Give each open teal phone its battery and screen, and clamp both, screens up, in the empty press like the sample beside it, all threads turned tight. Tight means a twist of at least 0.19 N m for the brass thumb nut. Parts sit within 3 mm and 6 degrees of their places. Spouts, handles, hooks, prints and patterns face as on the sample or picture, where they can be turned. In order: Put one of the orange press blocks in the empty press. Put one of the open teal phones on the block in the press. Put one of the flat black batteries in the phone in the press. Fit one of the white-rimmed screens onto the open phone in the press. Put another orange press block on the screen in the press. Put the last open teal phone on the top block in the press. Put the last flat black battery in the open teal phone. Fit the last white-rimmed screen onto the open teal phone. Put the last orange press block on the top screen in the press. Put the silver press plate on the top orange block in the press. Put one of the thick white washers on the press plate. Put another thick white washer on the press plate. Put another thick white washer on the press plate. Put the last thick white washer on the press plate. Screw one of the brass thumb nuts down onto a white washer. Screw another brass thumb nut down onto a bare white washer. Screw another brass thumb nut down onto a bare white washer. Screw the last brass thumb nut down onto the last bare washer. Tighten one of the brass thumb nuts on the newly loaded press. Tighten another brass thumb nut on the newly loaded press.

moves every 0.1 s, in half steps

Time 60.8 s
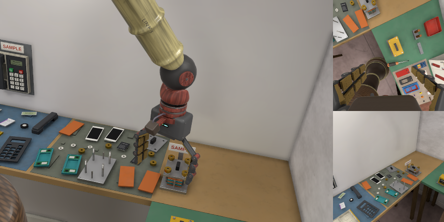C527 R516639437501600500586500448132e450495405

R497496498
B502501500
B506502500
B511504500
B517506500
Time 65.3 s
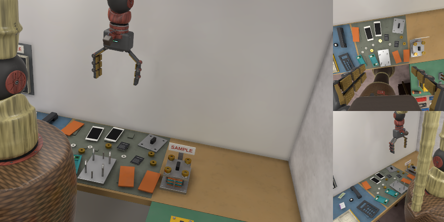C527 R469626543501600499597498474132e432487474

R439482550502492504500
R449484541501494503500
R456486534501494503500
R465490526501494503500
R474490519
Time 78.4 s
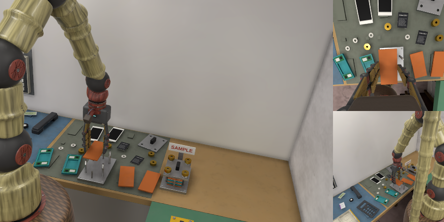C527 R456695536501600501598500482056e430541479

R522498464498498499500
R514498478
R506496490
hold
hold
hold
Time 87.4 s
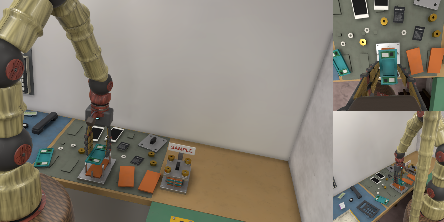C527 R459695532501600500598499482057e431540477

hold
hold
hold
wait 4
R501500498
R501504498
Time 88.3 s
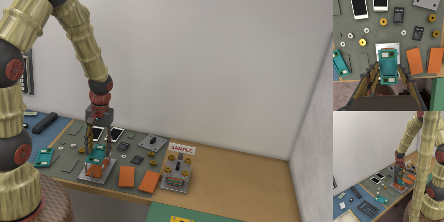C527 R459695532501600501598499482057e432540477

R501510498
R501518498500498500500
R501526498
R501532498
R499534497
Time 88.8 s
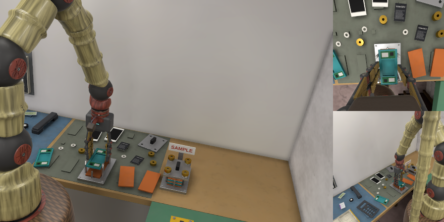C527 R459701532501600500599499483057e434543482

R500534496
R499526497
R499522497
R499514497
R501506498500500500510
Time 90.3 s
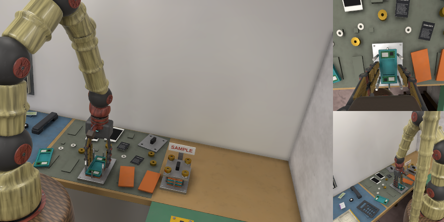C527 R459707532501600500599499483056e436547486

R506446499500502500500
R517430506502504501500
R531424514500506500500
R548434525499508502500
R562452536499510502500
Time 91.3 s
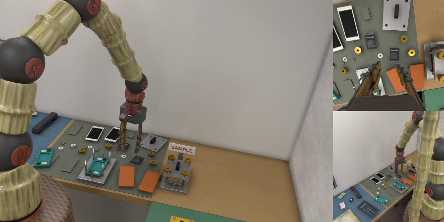C527 R489700550499600500594500466048e448550491

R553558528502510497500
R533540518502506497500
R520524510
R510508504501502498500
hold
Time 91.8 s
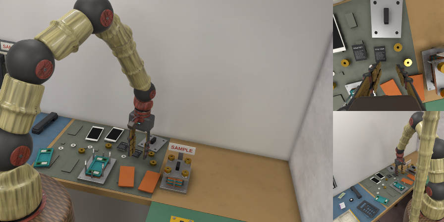C527 R496708554500600500592500461048e456559498

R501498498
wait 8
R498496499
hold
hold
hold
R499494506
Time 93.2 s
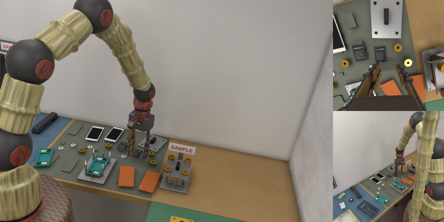C527 R496708554501600500592500461048e455559498

R497490517500498500500
R492490533
R490492543500496500500
R489496545
R493500538503496499500
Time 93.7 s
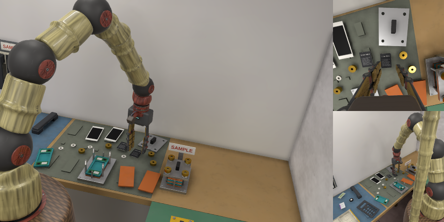C527 R494706563501600500593499463048e454561502

R495504523
R499502509
R500500500
hold
hold
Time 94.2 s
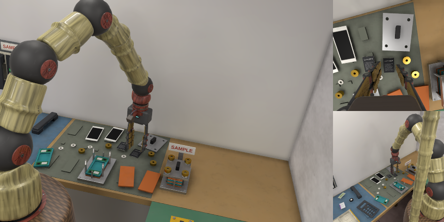C527 R494708566501600501594500465048e454562504

hold
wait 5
R500502496
R501508494
R500518496
R501522498
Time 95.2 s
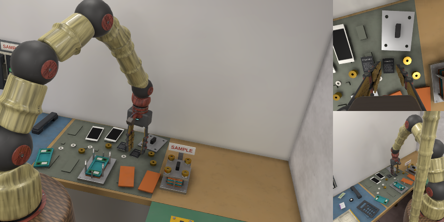C527 R494711566501600501593500465048e455564505

R501518498
R501510498500500500500
hold
hold
R501496498500500500489
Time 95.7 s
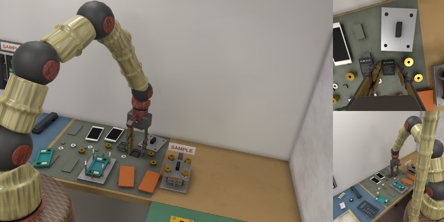C527 R494713566501600500593500465048e456566506

R501498498
hold
R499498497
hold
hold
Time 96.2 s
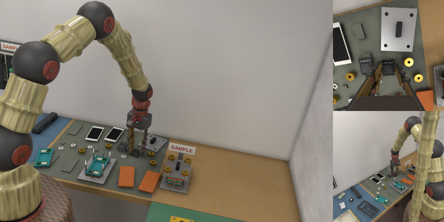C527 R494714566501600500593500465039e456566507

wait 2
R499490497500500500497
R495478492
R486460484500498500500
R475446473500496500500
R461434460500494500500
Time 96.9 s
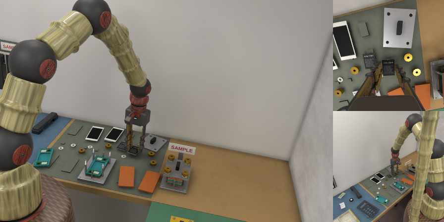C527 R491707563501600500594499466039e452560502

R450432448500492500500
R436444435500490500500
R426462426499488502500
R422480421499488502500
R424490425499488502500
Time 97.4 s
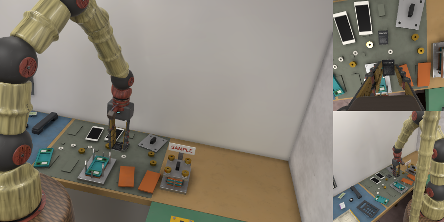C527 R474695547501600501597499474039e440546487

R430498431497490501500
R442498441499490502500
R456502454499492502500
R469508467
R484520481499498502500
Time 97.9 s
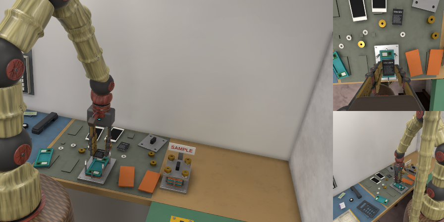C527 R459696533501600501598499482039e432541478

R493532489
R499530494
R501520498
hold
R499500497
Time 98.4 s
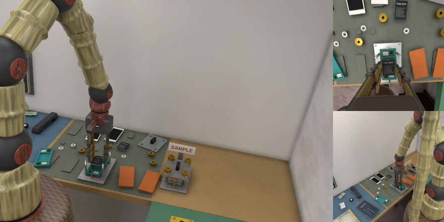C527 R459703532500600500598500482039e434544482

R499496497
hold
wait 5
R501498498
R503500499500498500500
R503502499
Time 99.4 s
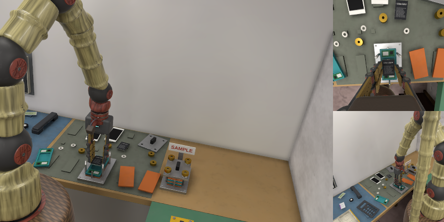C527 R459703532501600500599499483039e434545483

R501506498
R499510497
R499512497
R501512498
R502510497
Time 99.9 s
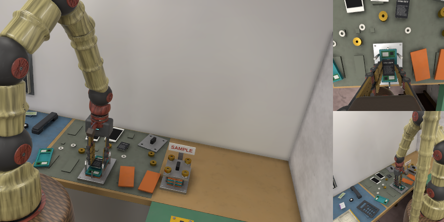C527 R459706532501600500599499483039e435546485

R502506497
R501502498500500500506
hold
R499498497
hold
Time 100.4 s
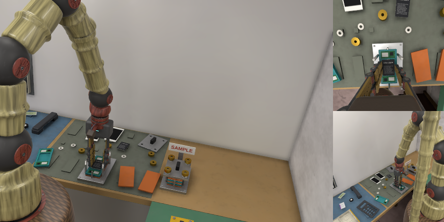C527 R459707532501600500599499483040e436547486

hold
hold
hold
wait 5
R499490497
R499480497500500500520
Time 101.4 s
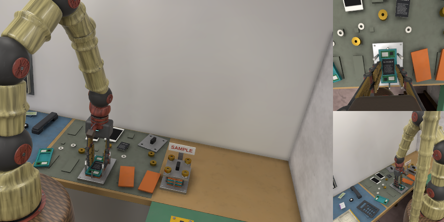C527 R459707532500600500599500483045e436547486

R502462501
R502446504
R502426515
R505412531500502500500
R506406551
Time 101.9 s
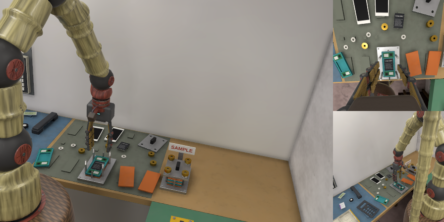C527 R459689537501600500598499482062e431540477

R508412568500502500500
R510430586500502500500
R511454601499504502500
R513488609
R513522609502504501500
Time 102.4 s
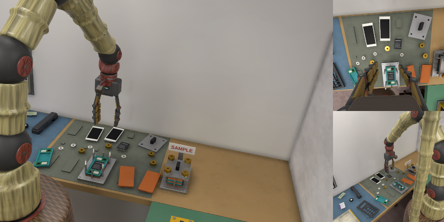C527 R462678562500600499598499480065e431541485

R513552609
R512572606503504499500
R511586601
R512590592503502499500
R511578575503502499500
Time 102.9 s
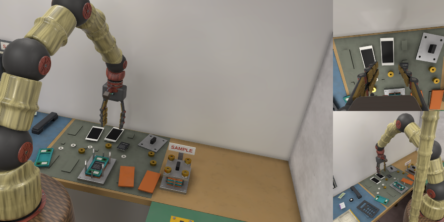C527 R465698589500600498597499478065e438560511

R507560558
R505538538504502500500
R504524521
R502510508
hold
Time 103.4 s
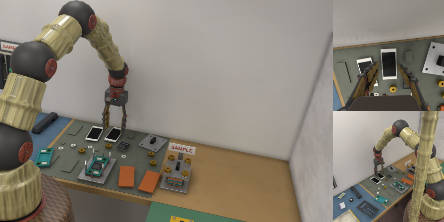C527 R466707597500600500597500476065e440570520

hold
hold
hold
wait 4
R501500498
R501506498
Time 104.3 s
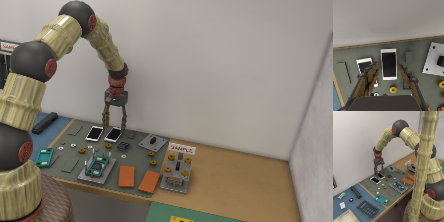C527 R466707597500600500597500476065e440570520

R501516498
R501522498
R499520497
R499512497501500498500
hold
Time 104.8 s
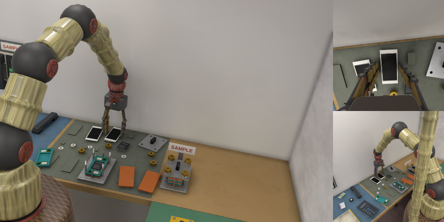C527 R466712597501600500597499476065e440573522

hold
R501496498
R501498498500500500487
hold
hold
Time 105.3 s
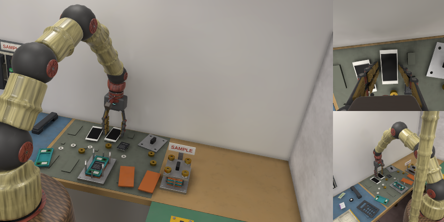C527 R466712598501600500597499476065e440573522

hold
hold
hold
R502496497500500500497
hold
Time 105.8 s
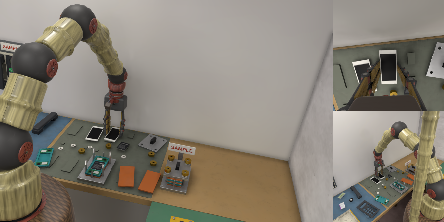C527 R466712597501600500597499476053e440573522

hold
hold
R500490496
R498478492
R496460479
R497446463
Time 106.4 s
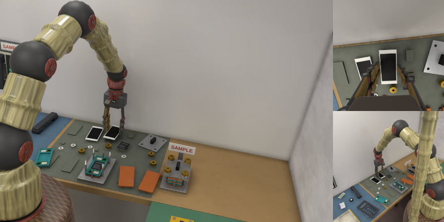C527 R465707595501600500597499476053e440570520

R497436444
R493436428500498500500
R490450409499496502500
R488466397499496502500
R488482389
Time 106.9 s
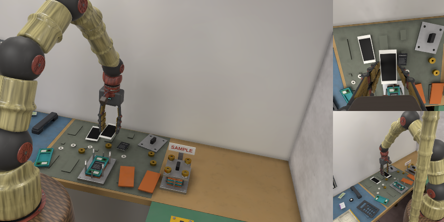C527 R463695573501600501598500479053e436554503

R490492386498498499500
R488498385497496501500
R487498387497496501500
R489498392
R490498402498498499500
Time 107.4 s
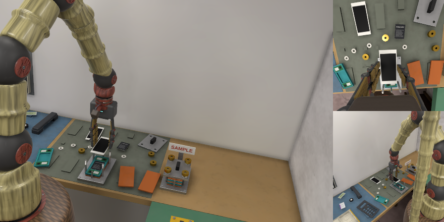C527 R460695544501600501598499481053e433544486

R493498420
R494498438497498501500
R498496457
R500496474
R498498487500500500500
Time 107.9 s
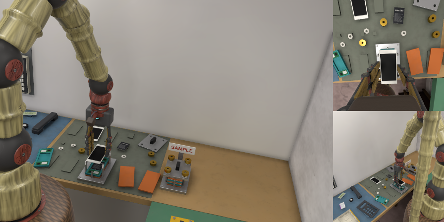C527 R459695532501600500598499482053e431541477

hold
hold
hold
R502496497
hold
hold
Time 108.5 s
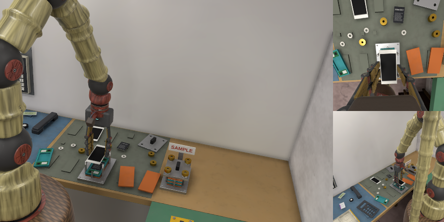C527 R459695532501600500598499482053e431541477

hold
hold
R500500500500498500500
R500504500
R499510497500498500500
R499514497
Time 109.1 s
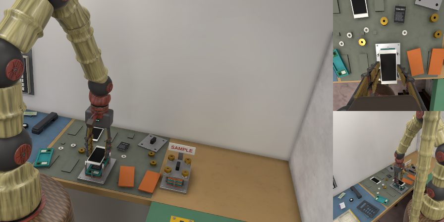C527 R458697532501600500599499483053e432541478

R499522497
R501526498
R502530497
R502528497
R500524496
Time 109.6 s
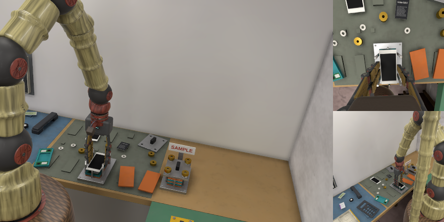C527 R459705532501600500599499483053e434545483

R499516497
R499510497
R501506498500500500506
hold
hold
